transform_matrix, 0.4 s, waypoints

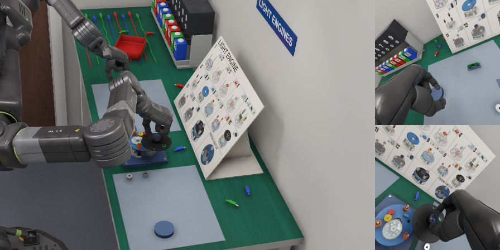R 512 -91 117, 0 0 -100, 100 -1 0, 10, tips 16 28 124, 16 62 125, 7 44 64, -10 41 57, -22 41 52. L 442 246 111, 0 0 -100, -94 -35 0, 11, tips 15 -28 124, 15 -66 125, 6 -43 74, -10 -40 66, -21 -39 59. Base. Camera 164 -1469 1246, 24 76 -60, 97 -25 8
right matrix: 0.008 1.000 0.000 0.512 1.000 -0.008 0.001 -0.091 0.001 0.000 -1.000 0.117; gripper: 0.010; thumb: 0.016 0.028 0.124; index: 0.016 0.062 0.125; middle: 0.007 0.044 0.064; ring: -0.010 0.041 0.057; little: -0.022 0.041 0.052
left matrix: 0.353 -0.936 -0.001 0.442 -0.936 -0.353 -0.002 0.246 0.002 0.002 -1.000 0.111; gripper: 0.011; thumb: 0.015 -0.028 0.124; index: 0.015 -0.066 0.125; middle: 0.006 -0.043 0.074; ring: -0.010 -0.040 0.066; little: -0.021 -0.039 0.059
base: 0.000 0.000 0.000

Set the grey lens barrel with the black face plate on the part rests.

right matrix: 0.027 1.000 0.005 0.555 1.000 -0.027 -0.002 -0.182 -0.002 0.005 -1.000 0.077; gripper: 0.000; thumb: 0.016 0.039 0.121; index: 0.017 0.052 0.122; middle: 0.007 0.045 0.063; ring: -0.011 0.042 0.056; little: -0.022 0.042 0.051
left matrix: 0.354 -0.935 -0.002 0.442 -0.935 -0.354 -0.001 0.246 0.000 0.002 -1.000 0.112; index: 0.015 -0.065 0.125
